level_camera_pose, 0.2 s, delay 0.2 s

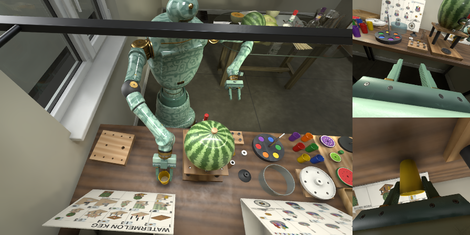R -50 819 193, -3 74 -67, 100 0 -4, 54. L 399 781 693, -1 32 -95, -100 2 2, 44. Base. Camera 877, 1 83 56, 100 -1 0
R488705298497574433600500496054 L600695423499532405400502502044 B500500500

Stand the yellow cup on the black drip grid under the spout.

R488699302497574433600500496050
